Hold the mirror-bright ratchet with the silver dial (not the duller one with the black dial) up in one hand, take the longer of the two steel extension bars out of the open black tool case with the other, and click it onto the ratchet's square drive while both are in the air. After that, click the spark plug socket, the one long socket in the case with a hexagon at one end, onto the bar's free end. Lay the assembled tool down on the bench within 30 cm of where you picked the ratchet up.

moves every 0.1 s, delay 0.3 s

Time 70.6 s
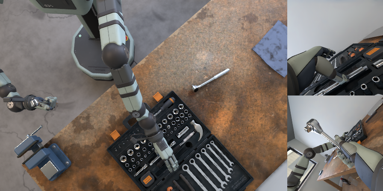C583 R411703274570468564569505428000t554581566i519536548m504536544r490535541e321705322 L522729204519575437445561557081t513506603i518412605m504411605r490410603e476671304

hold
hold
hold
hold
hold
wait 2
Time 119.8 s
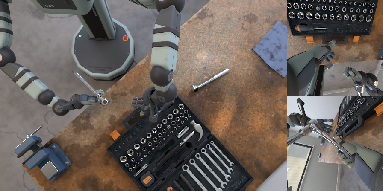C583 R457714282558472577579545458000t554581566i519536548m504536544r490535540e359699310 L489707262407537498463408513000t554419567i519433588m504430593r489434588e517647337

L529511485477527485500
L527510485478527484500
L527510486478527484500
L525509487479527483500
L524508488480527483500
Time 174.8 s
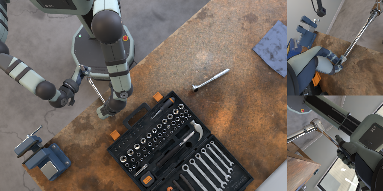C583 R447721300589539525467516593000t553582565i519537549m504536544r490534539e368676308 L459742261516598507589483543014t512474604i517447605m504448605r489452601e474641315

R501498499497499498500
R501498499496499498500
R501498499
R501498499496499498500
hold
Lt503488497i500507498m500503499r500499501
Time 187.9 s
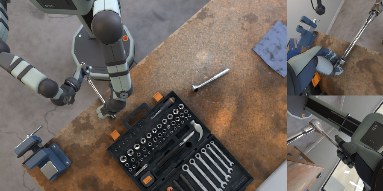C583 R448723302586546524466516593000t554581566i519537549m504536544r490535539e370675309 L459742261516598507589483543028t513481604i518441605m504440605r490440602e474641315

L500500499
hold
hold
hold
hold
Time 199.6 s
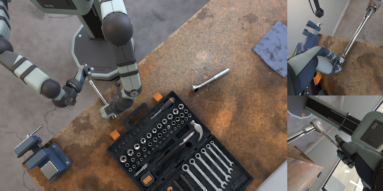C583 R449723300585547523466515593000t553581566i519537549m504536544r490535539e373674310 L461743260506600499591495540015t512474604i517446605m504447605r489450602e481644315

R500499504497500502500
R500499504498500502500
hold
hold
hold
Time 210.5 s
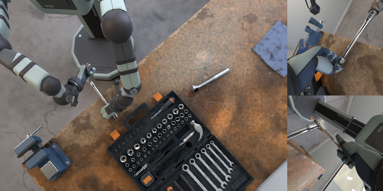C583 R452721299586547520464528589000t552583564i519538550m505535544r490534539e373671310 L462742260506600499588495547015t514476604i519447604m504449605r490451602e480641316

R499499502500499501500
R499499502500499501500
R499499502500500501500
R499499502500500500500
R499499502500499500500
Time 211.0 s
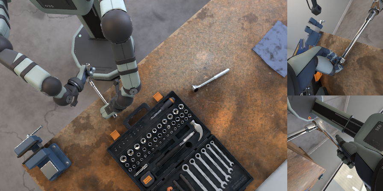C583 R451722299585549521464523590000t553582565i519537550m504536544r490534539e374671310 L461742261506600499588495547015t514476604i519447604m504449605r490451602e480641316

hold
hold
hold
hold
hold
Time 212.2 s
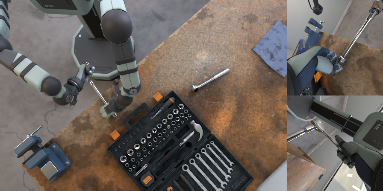C583 R450722300584549521465521591000t554581566i519537550m504536544r490534539e373672310 L461742261506600500588495547015t516476604i519447604m504449605r490452602e480641316

hold
hold
Lt501469486
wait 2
L500499500499501499500
R499498502500501501500
L499499500500502500500
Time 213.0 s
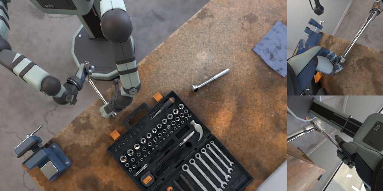C583 R450722301584549522464521591000t554581566i519537549m504536544r490534539e373672310 L461742261506600500588495547015t515476604i519447604m504449605r490452602e480641316

L499499500500502500500
R498498502500500501500 L499499500500502500500
L498499501500502500500
R499499502500501501500 L498499502500502500500
R499499502 L499498502499502500500
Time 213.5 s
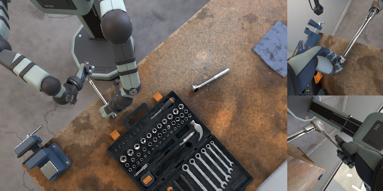C583 R450722301584549522464520591000t554581566i519537549m504536544r490535539e373672310 L461742261506600499590495544015t515476604i519447604m504449605r490452602e480642316

L499498501
hold
hold
hold
hold
R497499504
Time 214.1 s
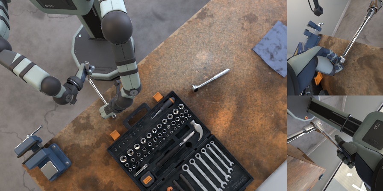C583 R450722301584549522465519592000t554581566i519537549m504536544r490535539e373672310 L461742261506600499591495542015t515476604i519447604m504449605r490452602e480642316

R496498506
R494498508500500501500
R492499512
R488499517
R484498521 Lt501469485r500504498
R484498520
R488498516
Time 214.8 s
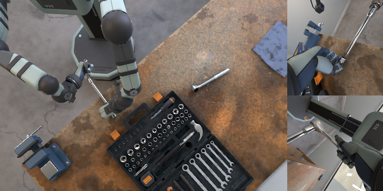C583 R448722305584550522465519592000t554581566i519537549m504536544r490535539e366675308 L461742261506600499591495542015t515476604i519447604m504449605r490452602e480642316

R493499510
R498498504
R503499497
R506499492
R509499488
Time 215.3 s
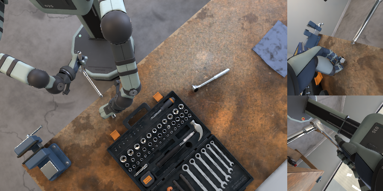C583 R442722312584550522465519592000t554581566i519537549m504536544r490535539e357679308 L460742261506600499591495542015t514476604i519447604m504448605r490452601e480642316

R511498485
R510498487
R507498491
R503499495
R501499497
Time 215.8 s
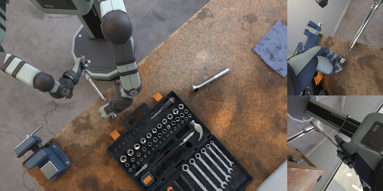C583 R447722305584550522465519592000t554581566i519537549m504536544r490535539e368674309 L461742261506600499591495542015t514476604i519447604m504448605r490452601e480642316

hold
hold
hold
hold
hold
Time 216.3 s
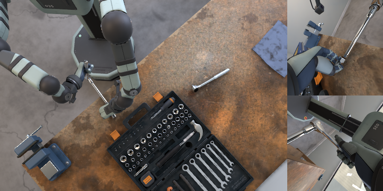C583 R449722303584550522465519592000t554581566i519537549m504536544r490535539e371673309 L460742261506600499591495542015t514476604i519447604m504448605r490452601e480642316

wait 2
L500500502
L501500503500499500500
L502500504500498500500
L501499504500498500500
L500499503
hold
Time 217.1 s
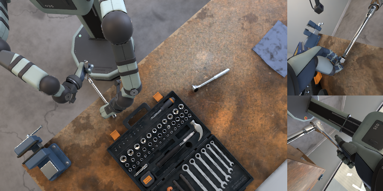C583 R449722303584550522465519592000t554581566i519537549m504536544r490535539e371673309 L461742261506600499590495543015t514476604i519447604m504448605r490452601e481642316

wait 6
L498498502
hold
hold
hold
hold
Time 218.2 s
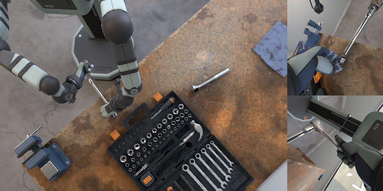C583 R449722303584550522465519592000t554581566i519537549m504536544r490535539e371673309 L461742262506600499590495544015t514476604i519447604m504448605r490452601e481642316

hold
hold
L498499503
L497499504
Lt501468486m501507497r501503499
L498498502
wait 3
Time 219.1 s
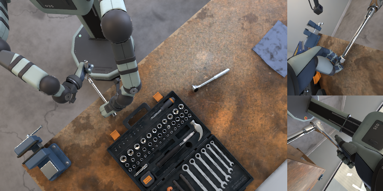C583 R449722303584550522465519592000t554581566i519537549m504536544r490535539e371673309 L461743262506600499590495544015t514476604i519447604m504448605r490451601e480641316

hold
L499498503
L498498504
L497499504
L497499504
L497498504
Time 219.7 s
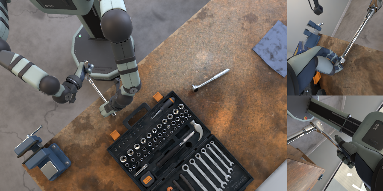C583 R449722303584550522465519592000t554581566i519537549m504536544r490535539e371673309 L460742263506600499590495544015t513476604i519447604m505448605r491451602e480641317

L497498504
hold
hold
L498498503
hold
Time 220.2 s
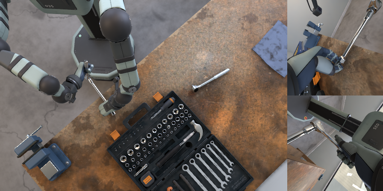C583 R449722303584550522465519592000t554581566i519537549m504536544r490535539e371673309 L460742264506600499590495544016t513476604i519447604m505448605r491451602e479640317

Lt503468485i497518493
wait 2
Li501515494r500503499
hold
R499498502499499500500
R499498501498499499500
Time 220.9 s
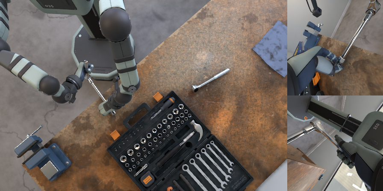C583 R449722303584550522465519592000t554581566i519537549m504536544r490535539e371673309 L459742264506600499590495544015t513475604i515447604m504448605r491451601e479640317

hold
R499499501498499499500
hold
hold
hold
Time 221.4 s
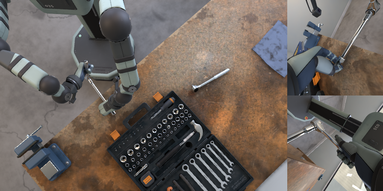C583 R449722302584549522465520591000t554581566i519537549m504536544r490535539e371673309 L460742264506600499590495544015t513475604i516446605m505448605r491451602e479640317

R500498501498500500500
R500498501497499499500
R500498501
R500498501497499499500
hold
R499498501498499499500
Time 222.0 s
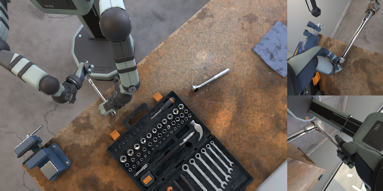C583 R449722302584549521464522591000t553581565i519537550m504536544r490534539e371673309 L460742264506600499590495544015t513475604i516446605m505448605r491451602e479640317

hold
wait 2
R500499501 L498499502500501499500
hold
L498498503499502499500
R499498501497498499500 L497498503
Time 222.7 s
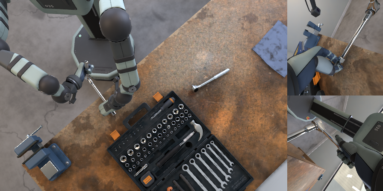C583 R450722302585549521465522591000t553582565i519537550m504536544r490534539e371673309 L460742264506600499590495544015t513475604i516446605m505448605r491451602e479640317

R500498501 L497498503499502499500
hold
R500498501498499499500 Li501517494r500503499
hold
hold
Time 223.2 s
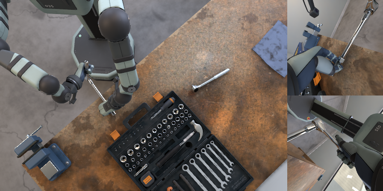C583 R450722302585549521464523590000t553582565i519537550m504536544r490534539e371672309 L460742264508600497591494542015t513475604i516446605m505448605r491451602e478640317

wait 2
R500498500497499499500
R500498500497498498500
R500498500497498498500
R500499500496498498500 L497499503500500501500
R500498500
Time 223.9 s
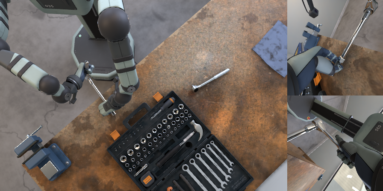C583 R450722302585548521464524590000t553582565i519537550m504536544r490534539e371673309 L460742264508600497591494542016t513475604i516446605m505448605r490451602e478640317

R501498500 L497499504
L497499504501500500500
hold
hold
R500498500496498498500
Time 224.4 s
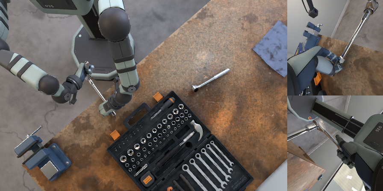C583 R450722301585548521464525590000t552583564i519537550m504536544r490534539e371672309 L460742263507600496591495542016t512475604i516446605m505448605r490451602e479640317

hold
R501498500496498498500
R501498500495498497500
hold
R500498500496497498500
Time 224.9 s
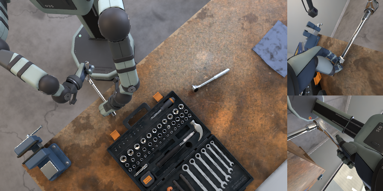C583 R450721301586548520464526590000t552583564i519537550m504536544r490534539e371672309 L460742263508600497590494543016t512475604i516446605m505448605r490451602e479640317

R501498500
hold
Lt505469486i501517493r500503499
hold
hold
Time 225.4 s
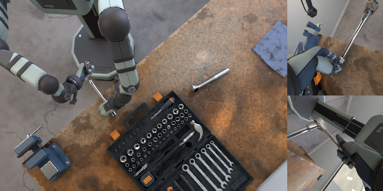C583 R451721301586547520464528589000t552583564i519537550m504536544r490534539e371672309 L460742263508600497590494543016t512475604i516446605m505448605r490451602e479640317

R500498499496498497500
R501498499495497497500
R501498499495497497500
R502498500495497497500
R502498500
R502498499495497497500
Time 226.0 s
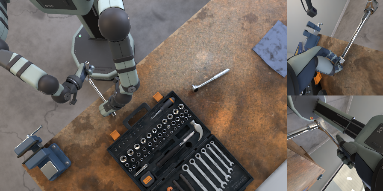C583 R451721301586547520464529589000t552584563i519537550m505535544r490534539e371672309 L460742263508600497590494543016t512475604i518447605m505448605r490451602e479640317

R501498499
hold
hold
Lt506469485m499508497
hold
hold
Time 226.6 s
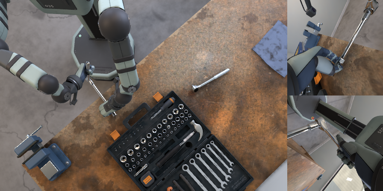C583 R451721301587546520464530588000t551584563i519538551m505535544r490534539e370672309 L460742263508600497590494543016t512475604i518447605m504448605r490451602e479640317

hold
R502498499495497497500
hold
R502497499494497497500
hold
R501496500495497497500 Lt503475489i499517493m501508497r500502499
R501497499495497497500
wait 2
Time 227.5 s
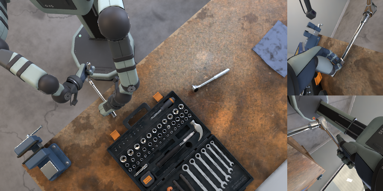C583 R451721300587546519464532588000t551584563i519538551m505535544r490533539e371672309 L460741264508600497590494542010t514470602i518447604m503448605r490453601e479639317

Lt503483493i499512495m500507497r500499501
Lt503488495i499509496m500505497
Lt502493498i499506498m500503498r500498501
Lt501498500i500502499m500501499
R501497501495497497500 Lt501500500i500499500r499498501
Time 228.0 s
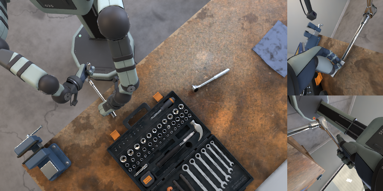C583 R451721300587545519464533587000t551584562i519538551m505535544r490533539e371672309 L460741263508600497590495542008t513469603i518449604m504449605r490454601e478639317

R502498500494497497500
R502499500494497497500 Lm500499500
R501498500494497497500
R500498501
R500498502495498498500
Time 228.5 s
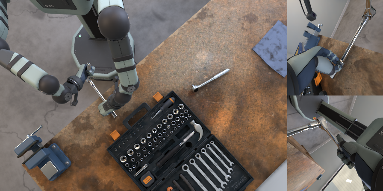C583 R452722299587545519463534587000t551584563i519538551m505535544r490533539e371672309 L460741264507600497591494542013t512474604i517448604m504449604r489452602e479639317

R500498502 Li500501500
hold
Lt502494499
hold
hold
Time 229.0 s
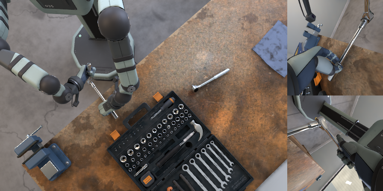C583 R452722299588544520463536585000t551584563i519537551m505535544r490533539e371672309 L460742264507600497591494542015t512475604i517448604m504448604r489451602e478639317

hold
R499498501
R499498501497499499500 Lr500501499
R499498500498499499500 Lm500501500
R499498500498499500500
hold
Li500500501
hold
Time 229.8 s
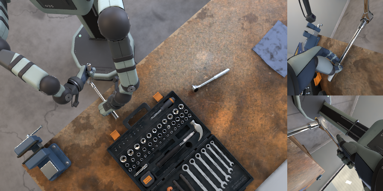C583 R452723299588543520463536586000t552584563i519537551m505535544r490533539e372672309 L460742264508600497591494542014t513475604i517448604m504448605r489452602e478639317

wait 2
R499498501498499500500
R498498501499500500500
R498498501499500501500
R497499501500500501500
R497499501500500501500 Lt502494499i500502499m500503500
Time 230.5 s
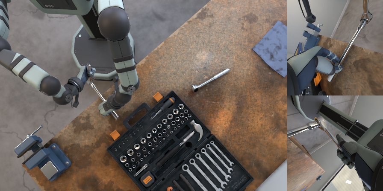C583 R452723298587544520463534586000t552584563i519537551m505535544r490534539e373672310 L460742264507600497591494542014t513475604i517448605m504447605r489452601e479640317

R497499501499500501500 Lt501494499r500499500
hold
Lm500503499
Lt500494499
hold
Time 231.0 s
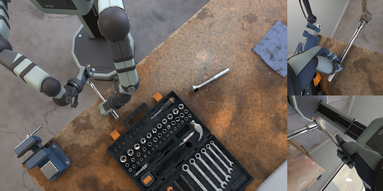C583 R451723298587545520463531588000t553583564i519537550m505536544r490534539e373672310 L460742264507600497591494542013t514474604i517448604m504448605r489452601e478640317

hold
R499498501500500501500
hold
R498499501501501502500
R498499501501501502500
R498499502501501502500
R498499502
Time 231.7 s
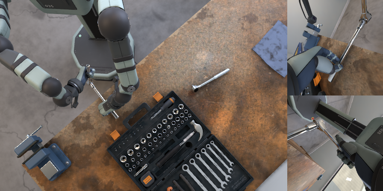C583 R451723298586546521463528589000t553582565i519537550m504536544r490534539e375672310 L460742264507600497591494542013t514473605i517449604m503448606r489451601e478640317

R498499501500500501500
R498499501
Lt499494498i500502500m500504499
hold
hold
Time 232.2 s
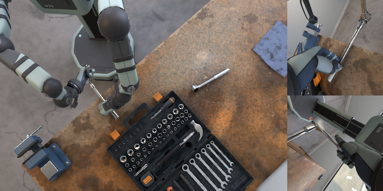C583 R451723298585548521464525590000t554581566i519537550m504536544r490535539e375672310 L459742264507600497591494542013t514473605i517448604m503448606r489451601e478640317

Lt500497499i500501499m500502499
Lt501500500i500500499m500499500
Lt500501500i500499500r500499500
Li500499500m500499500
Lt500501500i500498500m500499500r500498500
Lt500501500i500498500m500498500r500498500
Lt500506500i500495501m500494500r500494500
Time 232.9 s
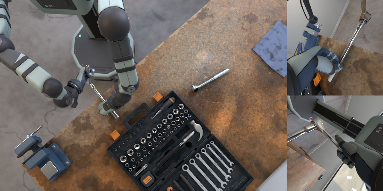C583 R451723298585548521464525590000t554581566i519537550m504536544r490535539e376672310 L460742264507600497591494542014t514474604i517448604m503447606r489451601e478640317

Lt500510500i500491501m500491500r500490500
Lt499509500i500490501m500492500r500489501
Li500494500r500492501
hold
hold
